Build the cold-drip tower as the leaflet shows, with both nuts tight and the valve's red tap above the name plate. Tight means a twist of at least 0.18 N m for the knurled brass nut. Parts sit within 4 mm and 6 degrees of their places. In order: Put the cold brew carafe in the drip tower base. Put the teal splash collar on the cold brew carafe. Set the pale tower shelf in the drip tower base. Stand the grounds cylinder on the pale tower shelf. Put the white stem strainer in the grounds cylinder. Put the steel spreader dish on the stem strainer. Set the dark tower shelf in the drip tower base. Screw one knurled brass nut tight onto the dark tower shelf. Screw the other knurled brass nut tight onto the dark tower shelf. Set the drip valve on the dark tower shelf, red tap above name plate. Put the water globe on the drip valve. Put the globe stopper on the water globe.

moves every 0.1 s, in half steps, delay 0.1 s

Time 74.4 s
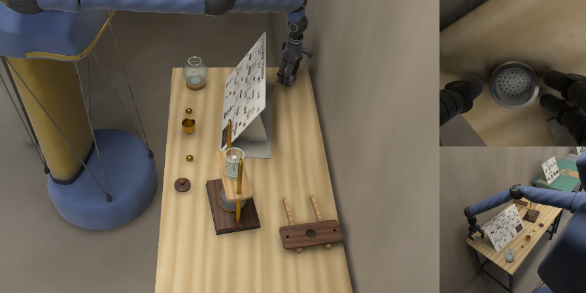C549 R572849654499600500447500415065t500456677i515543678m485543678e492716594

Rt500505500i500495500m500495500
Rt500505500i500495500m500495500
Rt500505500i500495500m500494500
Rt500506500i500495500m500494500
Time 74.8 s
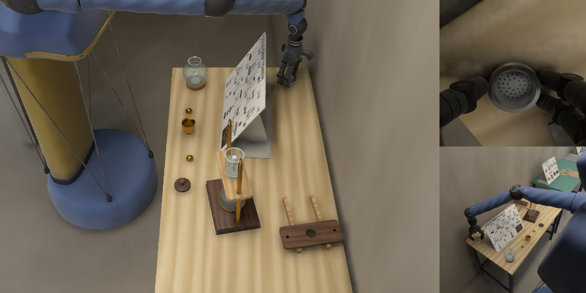C549 R572849654500600500447500415055t500461677i515538678m485539678e492716594

Rt500502500i500499500m500499500
Rt500509498i500494499m500494499
Rt500516495i500488497m500488497
Rt500521494i500484496m500484496
Rt500520494
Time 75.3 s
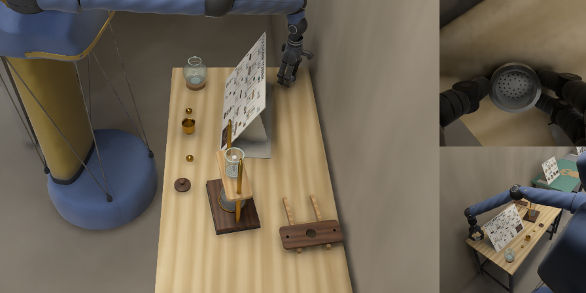C549 R572849654500600500447500415051t500464677i515537678m485536678e492716594

Rt500520494i500483496m500483496
R498492499
R497470490
R497442480
R497422458
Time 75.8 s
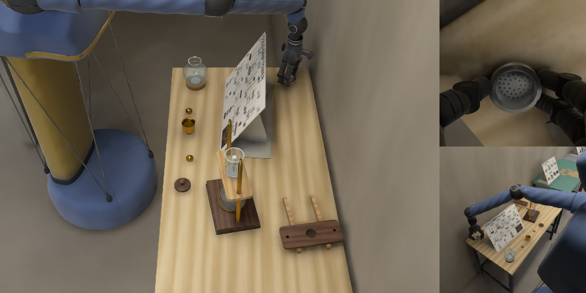C549 R572846653500600500447500415050t500464676i515537678m485536678e492714592

R493416440
R493414430
R494414428
R495410434
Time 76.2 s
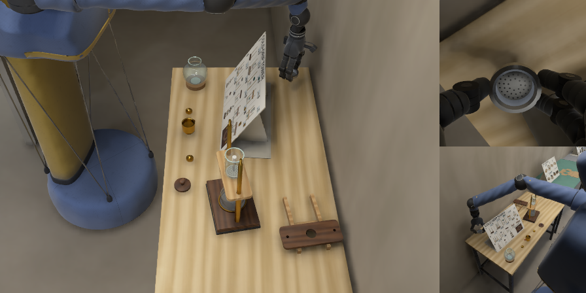C549 R571827639501600500447500415050t500464676i515537678m485536678e492696571

R497402445
R498398456
R498394463
R495394464
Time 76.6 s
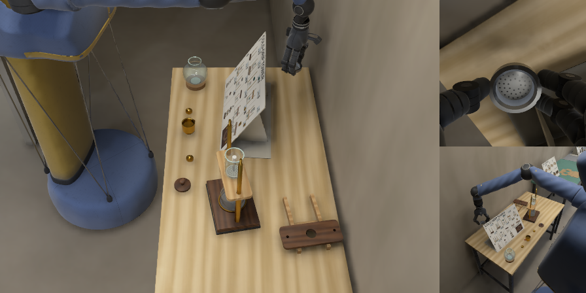C549 R571808628501600500447500415050t500464676i515537678m485536678e491685562

R484396461
R473404452499504502500e476434452
R462414444499506502500e469420449
R449428434500506503500e463426437
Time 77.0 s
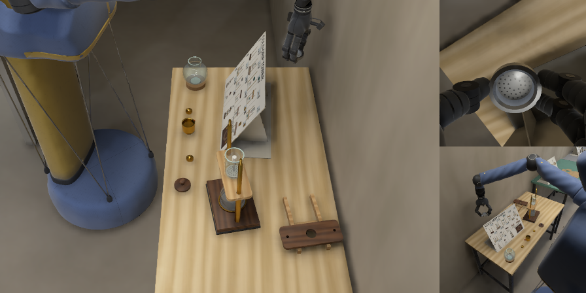C549 R568786619501600500446500416050t500464676i515537678m485536678e486669551

R440436430500508503500e461448423
R435442431500510503500e458462416
R431442435500514503500e455458423
R428442443500522503500e450444437
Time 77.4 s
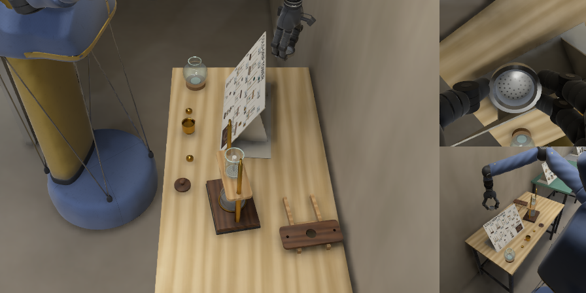C549 R554771602501600500440501420050t500464676i515537678m485536678e473652528

R427442450499526502500e449446444
R440452463498522503500e461468453
R456466475499516504500e476486469
R478482489500510503500
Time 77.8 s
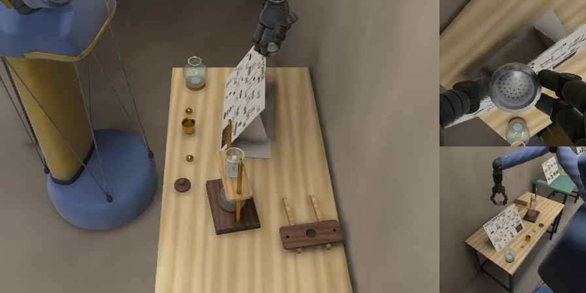C549 R541760592501600500428501430050t500464676i515537678m485536678e464644519

R494494498
hold
R498498503499500502500
hold
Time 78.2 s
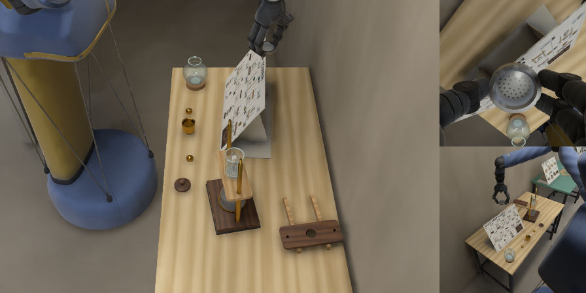C549 R539759590500600500425500433050t500464676i515537678m485536678e462643516

B500495500
B501486500
B502477500
B502468500
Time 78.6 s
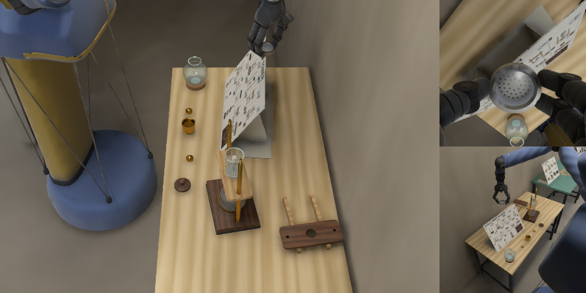C549 R538758588500600500425500433050t500464676i515537678m485536678e462643513

B502460499
B502454499
B503451499
B503450499
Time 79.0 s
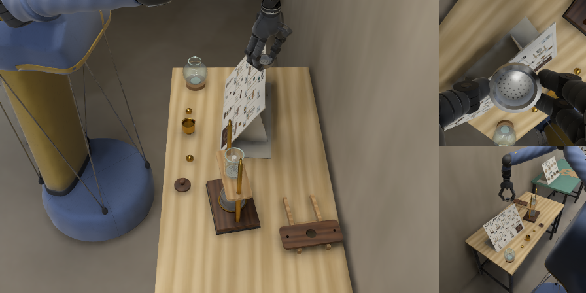C549 R535759570500600500425500434050t500464676i515537678m485536678e458643496

B503451499
B503454499
B502459499
B502466499
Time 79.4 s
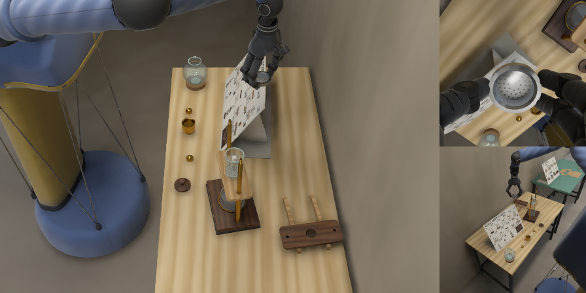C549 R532759549500600500425500434050t500464676i515537678m485536678e455643475

B502474499
B501484499
hold
hold
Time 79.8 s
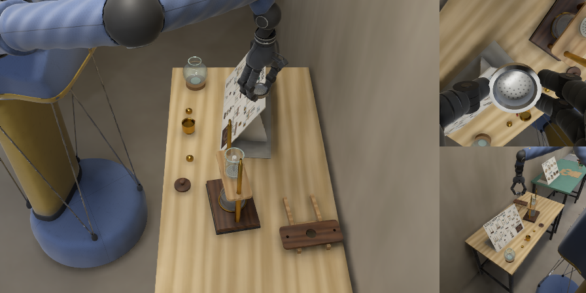C549 R529759536500600500425500434050t500464676i515537678m485536678e453643464

hold
hold
hold
hold
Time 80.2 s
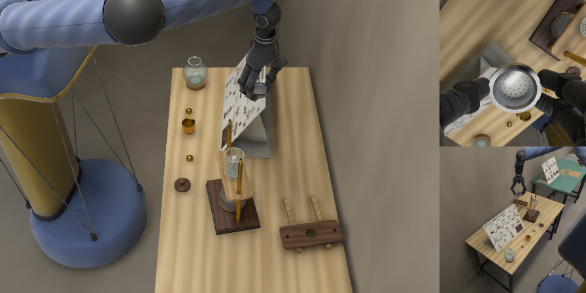C549 R530758537500600500425500434050t500464676i515537678m485536678e453643463

hold
hold
hold
hold
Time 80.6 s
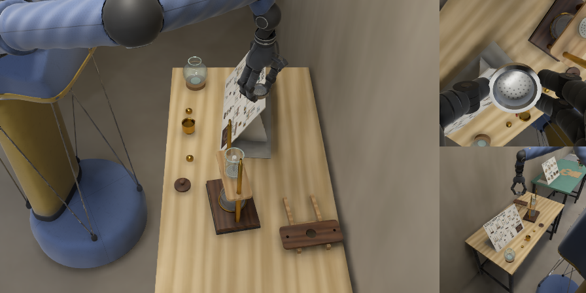C549 R530759537500600500425500434050t500464676i515537678m485536678e453643463

R492498474
R485498446
R478494423
R473492412
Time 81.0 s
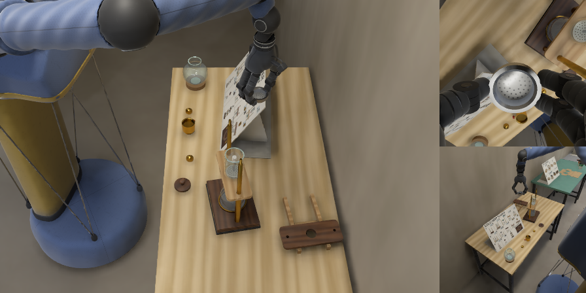C549 R528759531500600500425500434050t500464676i515537678m485536678e450643459

R470500410500506500500e454504438
R465512414500512500500
R464528418499516502500
R461542426499520502500
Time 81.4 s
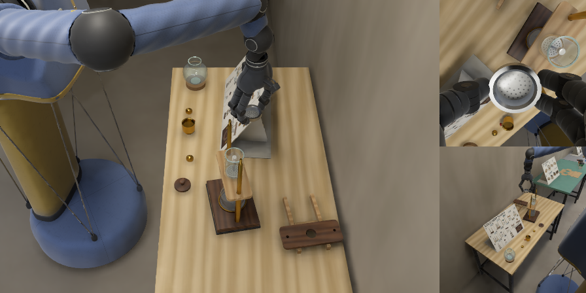C549 R522760511500600500422501438050t500464676i515537678m485536678e439644444

R452548444500518500500
R442550464500514500500
R453544482e482524471
R471534496
